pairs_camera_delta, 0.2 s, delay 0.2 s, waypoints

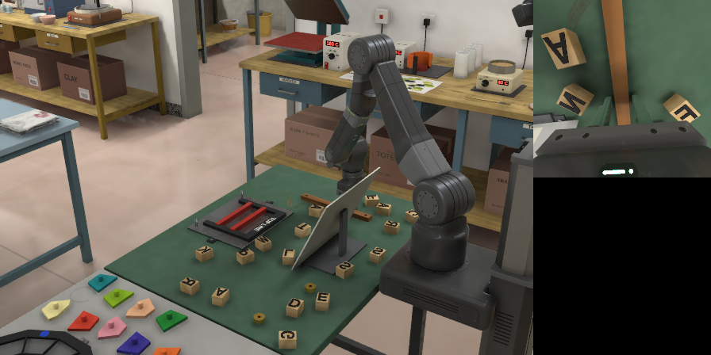R 279 109 2084, 2 90 43, 63 -35 70, 36. Base. Camera 1024, -2 -90 -43

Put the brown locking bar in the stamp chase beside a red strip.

rotation rx=+0.0 ry=+0.0 rz=+0.0 grip=-24 | base forward=+0 left=+0 turn_left=+0.0
